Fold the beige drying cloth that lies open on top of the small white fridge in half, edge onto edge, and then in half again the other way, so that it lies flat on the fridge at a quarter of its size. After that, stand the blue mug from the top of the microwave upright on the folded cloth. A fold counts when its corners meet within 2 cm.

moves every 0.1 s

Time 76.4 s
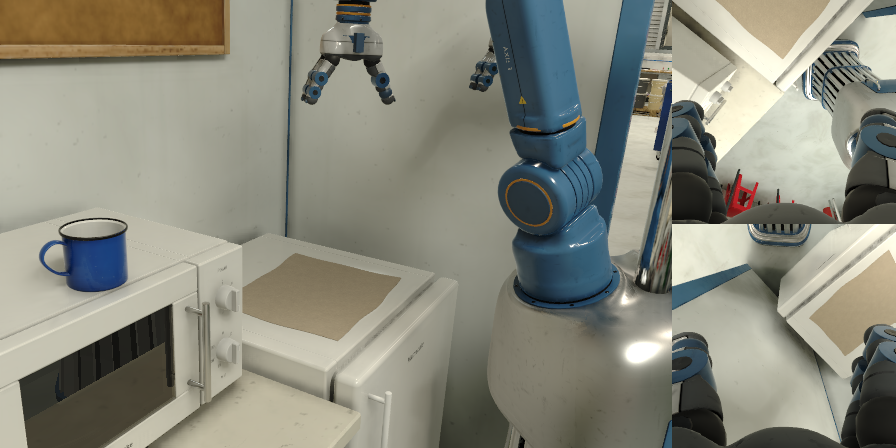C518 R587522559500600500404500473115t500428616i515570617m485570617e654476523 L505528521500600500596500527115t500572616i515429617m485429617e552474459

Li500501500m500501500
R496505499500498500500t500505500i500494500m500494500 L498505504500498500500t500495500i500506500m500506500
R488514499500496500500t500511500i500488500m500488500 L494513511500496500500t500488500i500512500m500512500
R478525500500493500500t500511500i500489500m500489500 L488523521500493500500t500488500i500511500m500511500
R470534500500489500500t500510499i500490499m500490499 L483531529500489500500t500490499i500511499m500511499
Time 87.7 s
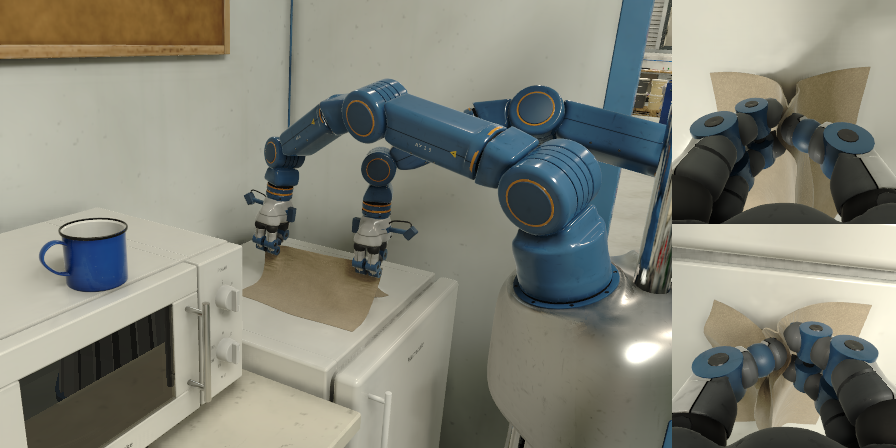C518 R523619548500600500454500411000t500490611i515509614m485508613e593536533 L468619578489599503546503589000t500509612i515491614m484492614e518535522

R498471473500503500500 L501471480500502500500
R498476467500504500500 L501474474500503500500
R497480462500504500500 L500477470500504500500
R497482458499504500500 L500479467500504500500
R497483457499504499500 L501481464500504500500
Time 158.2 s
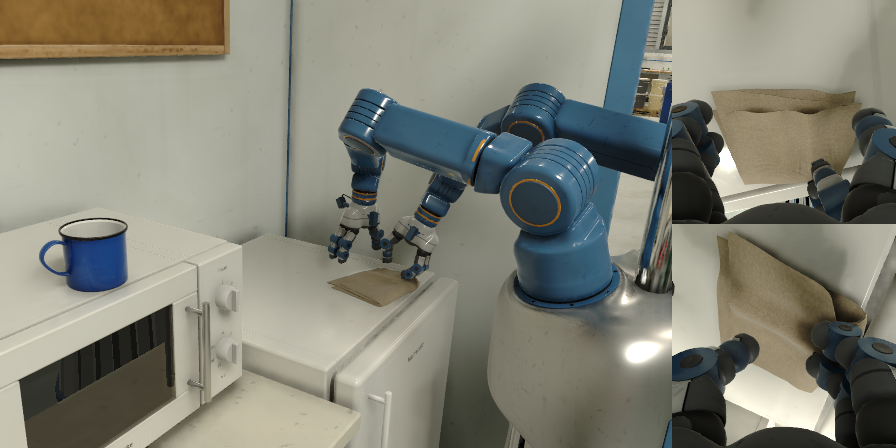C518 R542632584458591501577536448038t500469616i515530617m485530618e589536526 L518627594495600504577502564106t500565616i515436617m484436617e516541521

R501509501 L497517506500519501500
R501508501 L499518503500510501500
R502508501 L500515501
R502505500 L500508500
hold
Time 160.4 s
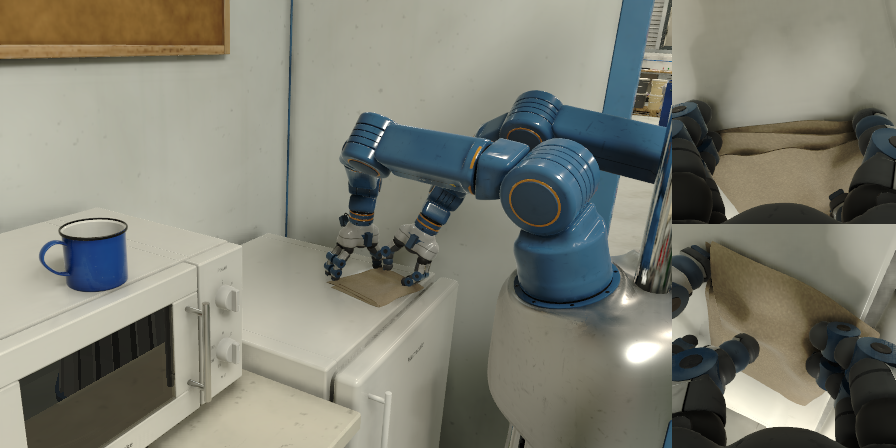C518 R543636585458591502577537448037t500469616i515528617m485530618e590539528 L517639597496600505585501553110t500567616i515435617m485434618e518551524

L499503496500495500500t500506499m500493499
L499503495500494500500t500506498
L499503494500494500500m499496499
Ri501504501 L500502494500495500500t500504498
L500502496500495500500t500502499m498499500
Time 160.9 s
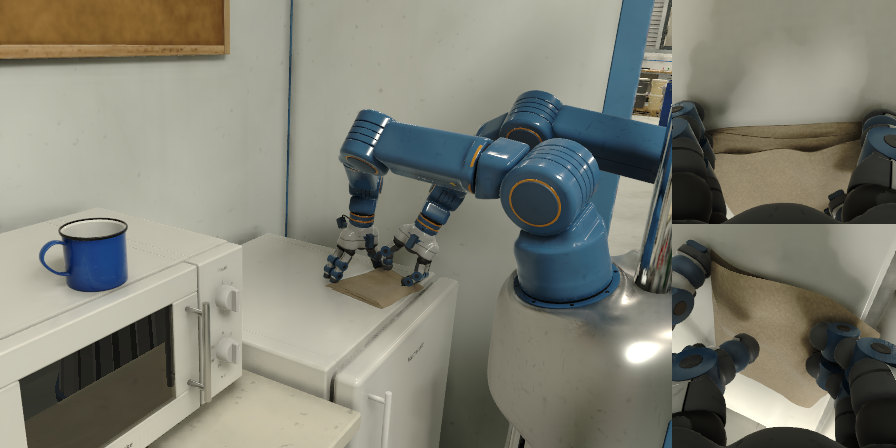C518 R543636585458591502577537448038t500469616i515529617m485530618e590539528 L517640594495600505579502561115t500573614i515430617m486427616e517550523

hold
Ri502504501 Lm498502501
L500501498t500499500
Lm499503501
Ri502505502 Lt500498501m499504501
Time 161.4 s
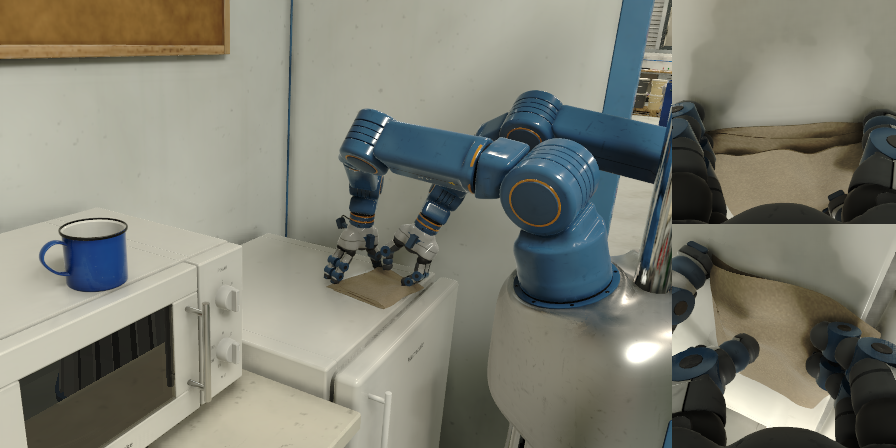C518 R543636585458591502577537448038t500469616i515529617m485530618e590539528 L517640594494600504578502562115t500573614i515430617m485427616e517550523

hold
Lt500498502m499504502
Lt500497502m499505502
Ri502505501 Lt500496502
Lm499505502
Lm499505502
hold
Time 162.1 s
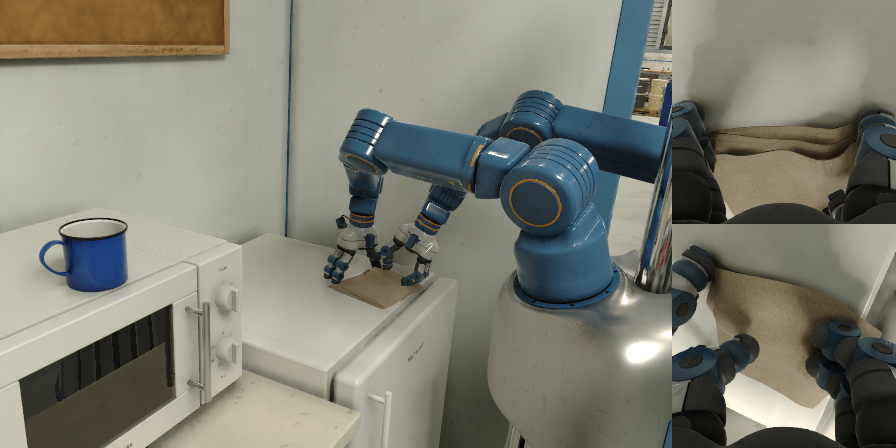C518 R543636585458591502577537448038t500469616i515529617m485530618e590539528 L517639594494600504578502562115t500570616i515430617m484429617e517550523

R500497500 L500500500
R500489500 L500496500m500505502
R501481500 L500490500
R502477499i499499500 L500484499t500501500m501502501
R509477496i499497499 L502479492500487500500t500502499m501498499
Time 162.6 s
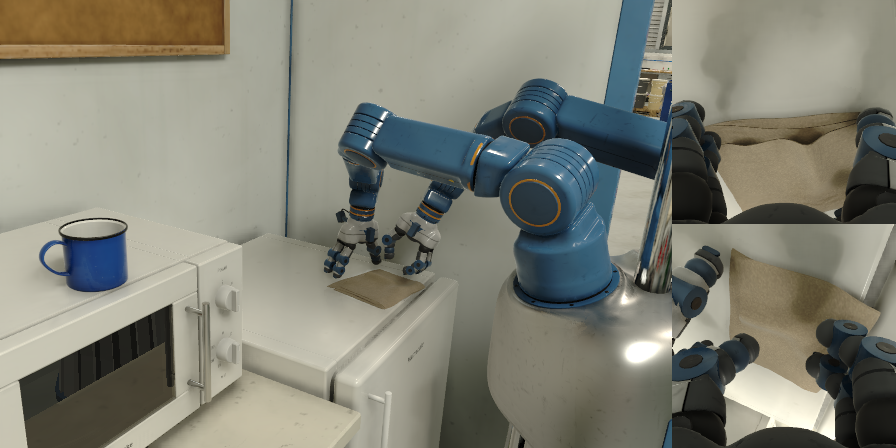C518 R543629585458591502577537448040t500469616i517533618m485530618e590534526 L517635594495600505578501563115t500569617i515430617m484433619e516547522

R522481493e503476491 L507475481500463500500
R532484491i499497499 L508476476500452500500m500497499
R538488489 L508483479500457500500
R540493488502500501500 L507491483500462499500
R540498486504501503500e511476498 L506495485500464498500
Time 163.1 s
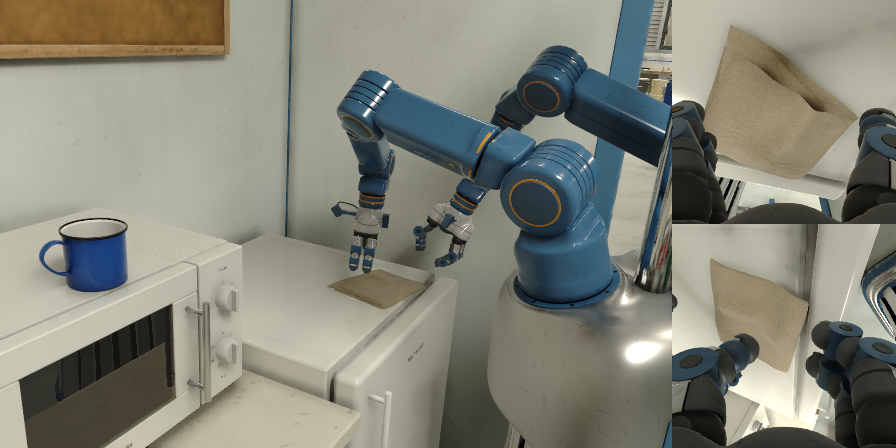C518 R563621580456590504576539448038t500469616i515530617m485530618e594519524 L521625583494600500509501600115t500571616i515430617m485430617e515533518

R538503483507501506500e509482499 L505496485500464498500
R536508481509502508500e505491500 L505497485501464498500e497491493
R532509484509502508500e500500499 L506498486501464498500e496491492
R524507489508501506500 L505500488501465498500
R514504494505501503500 L504501489501468498500
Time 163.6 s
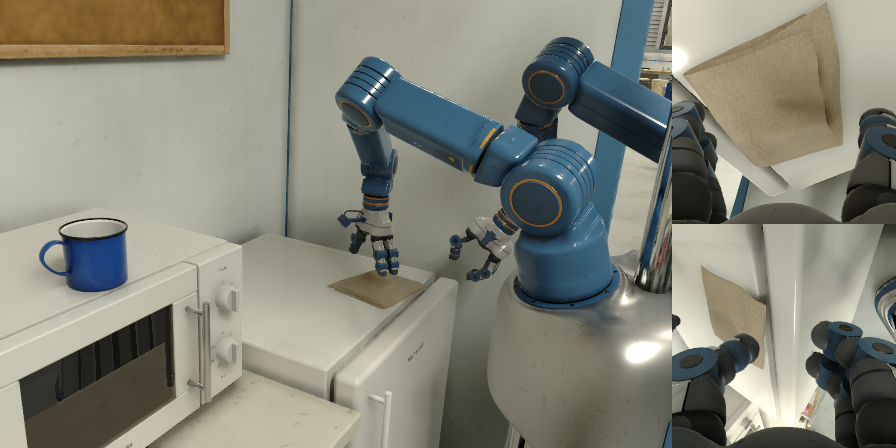C518 R579624573445582517568555452038t500469616i515530617m485530618e596515523 L524625577497600499450500587115t500571616i515430617m485430617e514527514

R505502497502500501500 L504500491501474498500
R501500499 L503500494501484498500
L501500498501493499500
hold
hold
hold
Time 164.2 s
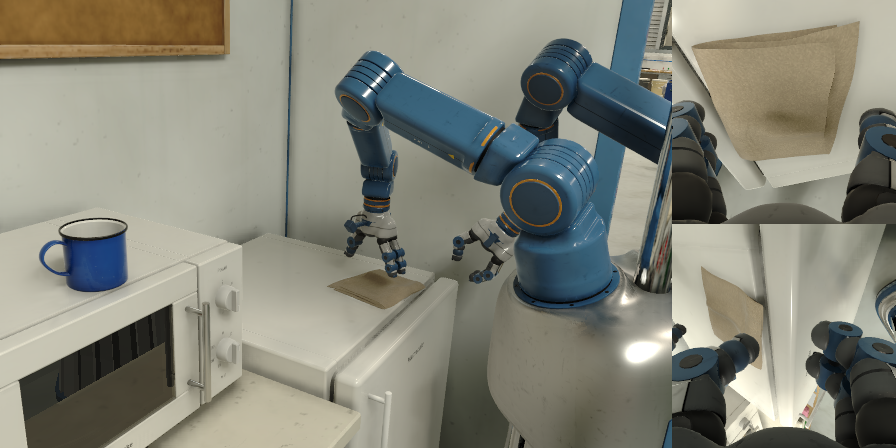C518 R580625572445581518568557453038t500469616i515530617m485530618e595516523 L525625574500600500429500570115t500571616i515430617m485430617e514525512

L500504498499500500500t500494500i500506500m500505500
L500509496499499500500t500489500i500511500m500511500
L500511496500498500500t500488500i500511500m500511500
L500510497500498499500t500489499i500510499m500510499
L500510496500498499500t500489499i500511499m500510499
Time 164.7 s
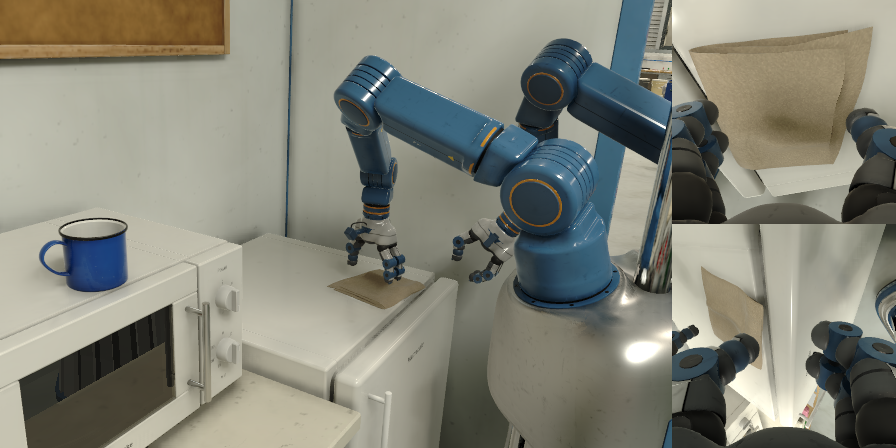C518 R580625572445581518568557453038t500469616i515530617m485530618e595516523 L525629573501600500427501569095t500559616i515442618m485442618e514527513

L500510496500498500500t500491500i500510500m500510500
L500510496i500504500m500504500
L501510497500499500500t500498500i500502500
L501509498t500498500i500502500m500502500
L500509498500499500500t500490500i500508500m500508500
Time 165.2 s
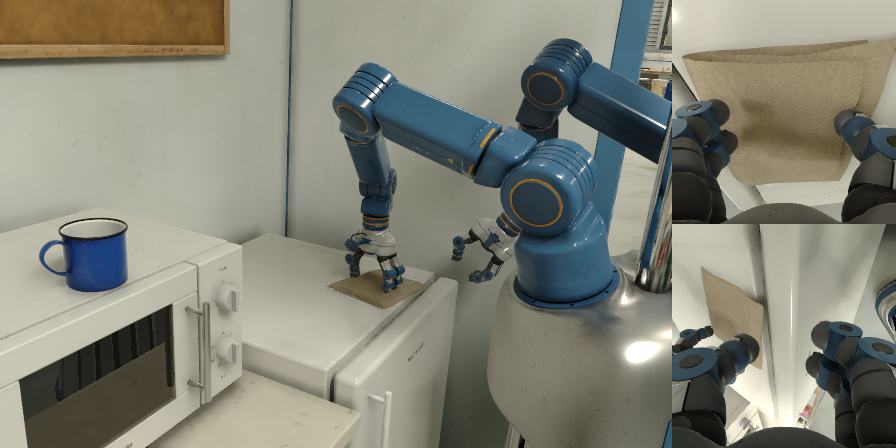C518 R580625572445581518568557453038t500469616i515530617m485530618e595516523 L526634571501600499426501567079t500551616i515450617m485449618e513530514

L500509499t500499500i500502500m500502500
L500508499t500496500i500504500m500503500
L500507500t500503500i500499500m500499500
L500507500
Lt500503500i500498500
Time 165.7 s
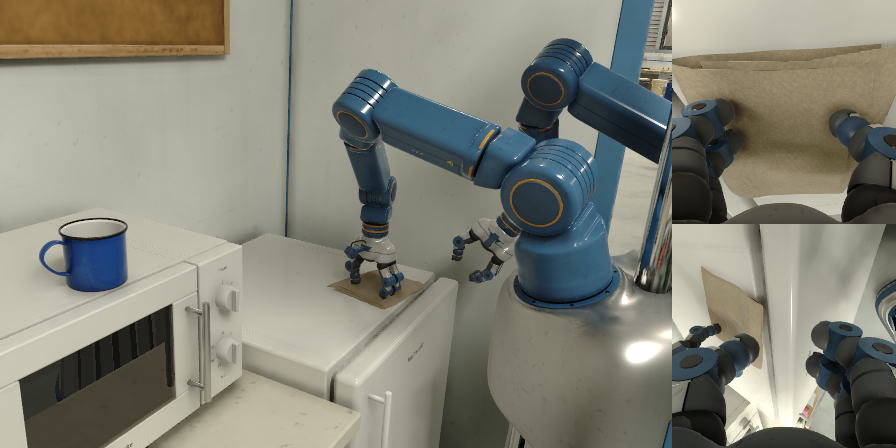C518 R580625572445581518568557453038t500469616i515530617m485530618e595516523 L525638571501600500425501566071t500547616i515453617m485453618e513532515

Lt500504500
L499504500499500499500i500498500
L500504499t500504500i500498500
L500504499i500498500
hold
Li500497500
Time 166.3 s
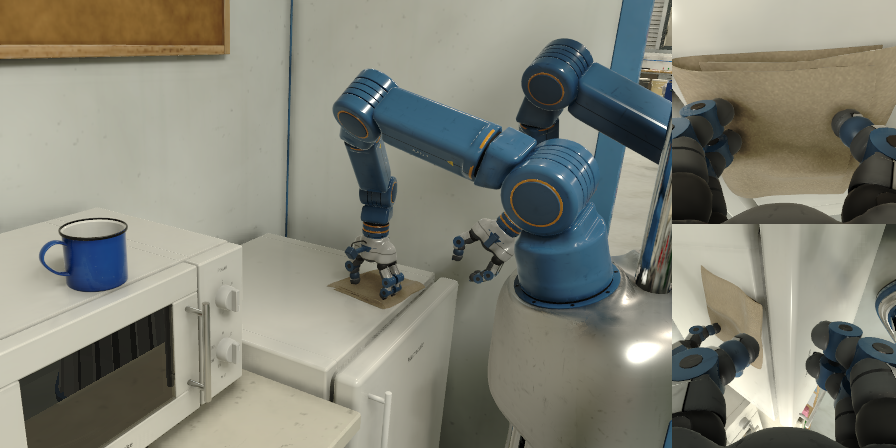C518 R580625572445581518568557453038t500469616i515530617m485530618e595516523 L526639571500600500425500566074t500549616i515453617m485452618e513532515

L500504499499502499500
L502504500499508499500t500504500
L505504501499515499500
L507504501499518499500
L507503500499519499500i501496501
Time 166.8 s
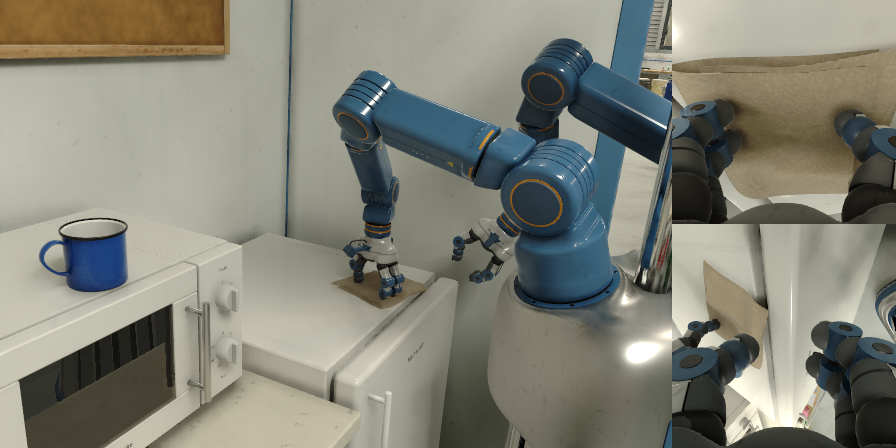C518 R580625572445581518568557453038t500469616i515530617m485530618e595516523 L527639572500600500436500577076t500551615i514453617m485452618e514533515

L507503500499519499500t500501501
L507503500499519499500
L508503500499519500500t500500501
L508503501499519500500
L507503501499518499500t500498500i501501500m500502500
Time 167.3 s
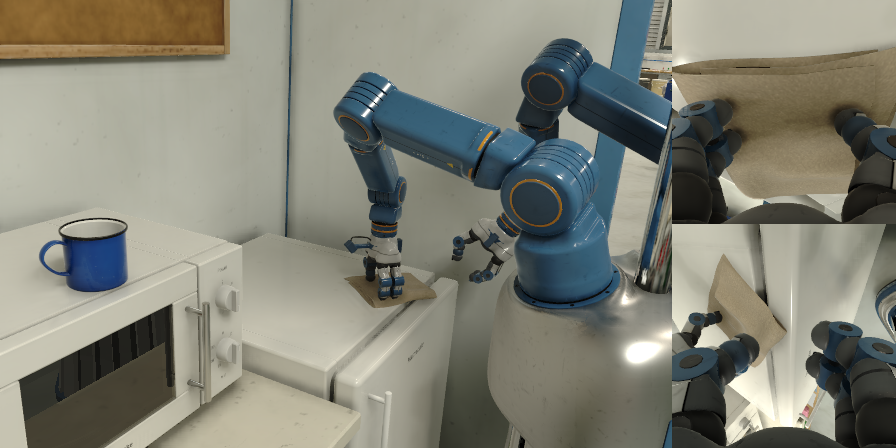C518 R580625572445581518568557453038t500469616i515530617m485530618e595516523 L530638572499600499465500594077t500551616i515452618m485452618e514534516

L506503500499516499500t500494500i501505500m500505500
L504503499499510499500t500490499i500508499m500508499
Li500508499
Lm500505499
Lt500495500i500505500m500504500
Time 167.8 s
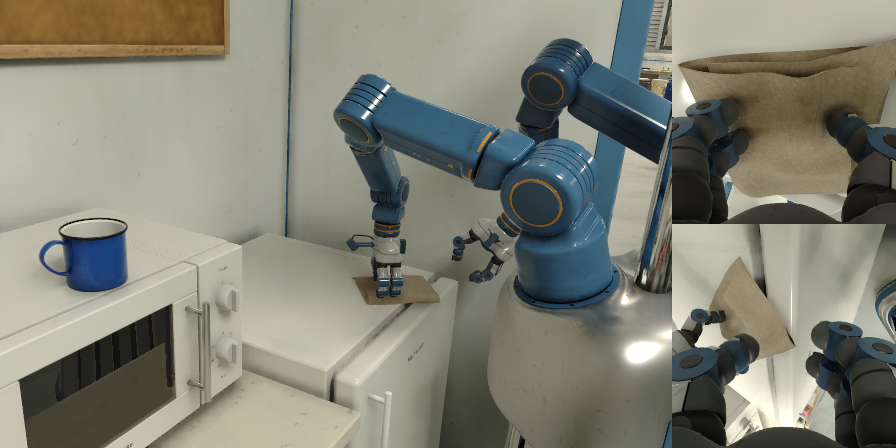C518 R580625572445581518568557453038t500469616i515530617m485530618e595516523 L532638573500600500483500599064t500545615i515457617m485459617e514535516

Li500503500
L501503498499501500500t500498500m500501500
L504503499499507500500t500501500i500498500m500497500
L507503499498512500500t500506501i500493501m500491501
L509503500498515500500t500510501i500489501m500487501
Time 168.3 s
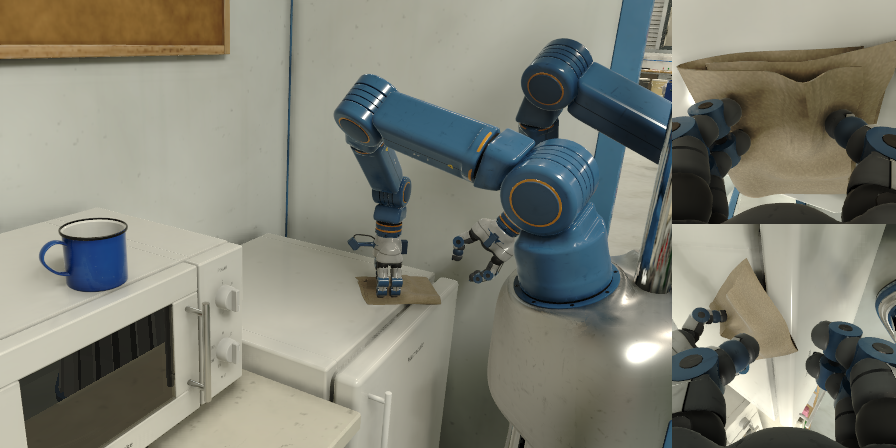C518 R580625572445581518568557453038t500469616i515530617m485530618e595516523 L533638573500600499492501600064t500544615i515458617m485459617e514535517

L509503501499516500500t500510500i500489500m500489500
L509504501499516499500t500509500i500490499
L509503501499516499500t500507500i500492499
L509503501499516500500t500506500i500493499
L509503501499516500500t500505500i500494499
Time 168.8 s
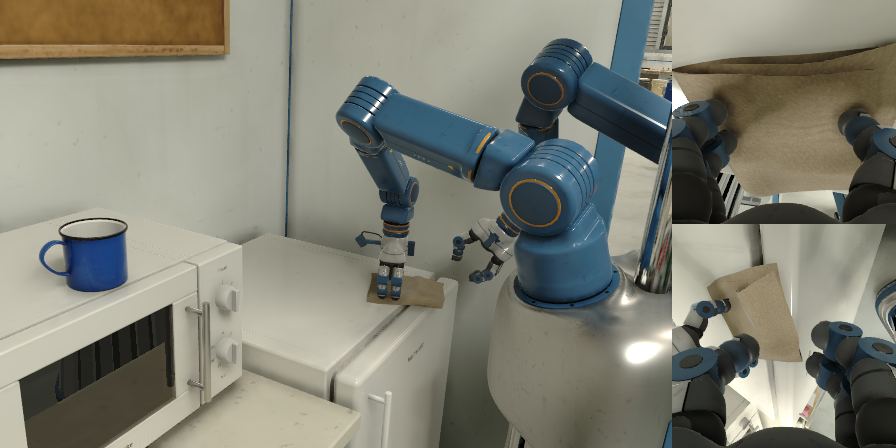C518 R580625572445581518568557453038t500469616i515530617m485530618e595516523 L537639574500600500518500598083t500554616i515448617m485449617e515536519

R500500500 L509503500499516500500i500498500e501506503
L509502500499516500500i500501500m500501500e501507503
L509502500498515500500t500494501i500506501m500504501
L508502500498513500500t500489501i500509501m500508501
L505502500499508500500t500484500i500512500m500511500
